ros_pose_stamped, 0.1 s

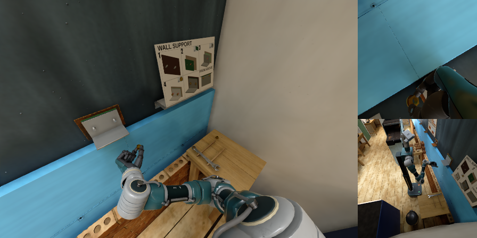R 485 -67 1106, 78 -63 0, 53 66 -54, 6, tips 15 32 124, 15 61 125, 6 45 63, -10 43 56, -22 41 51. Base. Head -32 40. Camera 125 -47 1541, 65 -40 -64, -53 -85 0
pose: {position: {x: 0.4847, y: -0.0670, z: 1.1057}, orientation: {x: 0.041, y: 0.707, z: -0.412, w: 0.573}}
gripper: {position: 0.0056}
thumb: {thumb_x: 0.0152, thumb_y: 0.0323, thumb_z: 0.1239}
index: {index_x: 0.0155, index_y: 0.0610, index_z: 0.1250}
middle: {middle_x: 0.0062, middle_y: 0.0448, middle_z: 0.0627}
ring: {ring_x: -0.0103, ring_y: 0.0428, ring_z: 0.0559}
little: {little_x: -0.0218, little_y: 0.0415, little_z: 0.0511}
base: {forward: 0.0000, left: 0.0000, turn_left: 0.000}
head: {pan: -0.556, tilt: 0.698}

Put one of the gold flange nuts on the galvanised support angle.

pose: {position: {x: 0.5024, y: -0.0322, z: 1.1199}, orientation: {x: -0.098, y: 0.693, z: -0.394, w: 0.595}}
gripper: {position: 0.0000}
thumb: {thumb_x: 0.0159, thumb_y: 0.0461, thumb_z: 0.1194}
index: {index_x: 0.0175, index_y: 0.0478, index_z: 0.1212}
middle: {middle_x: 0.0062, middle_y: 0.0443, middle_z: 0.0629}
ring: {ring_x: -0.0101, ring_y: 0.0423, ring_z: 0.0561}
little: {little_x: -0.0214, little_y: 0.0414, little_z: 0.0511}
head: {pan: -0.555, tilt: 0.698}
